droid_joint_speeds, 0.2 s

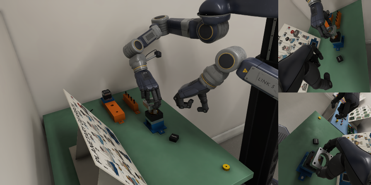R joints 87 86 -97 104 118 -66 -66, 375 -289 126, 0 0 -100, 26 96 0, 55, tips 15 10 124, 23 80 125, 6 80 125, -10 42 56, -22 42 51. L joints 16 70 -74 106 65 -74 15, 377 -88 171, 0 0 -100, -35 94 0, 27, tips 16 -18 107, 16 -76 108, 6 -44 74, -10 -40 66, -22 -39 60. Torso joints 559. Base. Camera 907 314 607, -54 -70 -47, -76 65 -9

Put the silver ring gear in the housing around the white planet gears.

[0.01, -0.08, -0.04, 0.06, -0.10, 0.00, -0.04, 0.58, 0.000, 0.000, 0.000, 0.000, 0.000, 0.000, 0.000, 0.000, 0.000, 0.000, 0.000, 0.000, 0.000, 0.000, 0.000, 0.01, -0.01, -0.01, 0.00, -0.01, 0.01, 0.00, 0.72, 0.000, 0.000, 0.000, 0.000, 0.000, 0.000, 0.000, 0.000, 0.000, 0.000, 0.000, 0.000, 0.000, 0.000, 0.000, 0.006, 0.000, 0.000, 0.00]
